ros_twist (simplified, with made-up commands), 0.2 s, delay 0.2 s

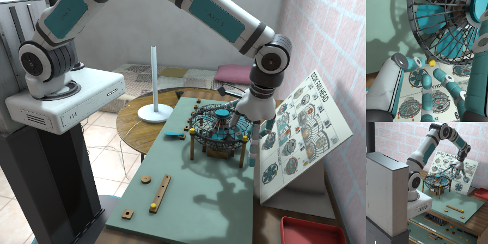R 647 122 161, -15 17 -97, 80 60 -1, 22, tips 0 -19 147, 111 -36 131, 11 15 146, -11 15 146, -111 -36 131. Base. Camera 731 -505 567, -35 78 -52, 91 41 0

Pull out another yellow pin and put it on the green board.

twist: {linear: {x: -0.009, y: 0.028, z: -0.050}, angular: {x: 0.00, y: 0.00, z: -0.04}}
gripper: {position: 0.022}
thumb: {thumb_x: 0.000, thumb_y: 0.000, thumb_z: 0.000}
index: {index_x: 0.000, index_y: 0.000, index_z: 0.000}
middle: {middle_x: 0.000, middle_y: 0.000, middle_z: 0.000}
ring: {ring_x: 0.000, ring_y: 0.000, ring_z: 0.000}
little: {little_x: 0.000, little_y: 0.000, little_z: 0.000}
cmd_vel: {linear: {x: 0.000, y: 0.000}, angular: {z: 0.00}}
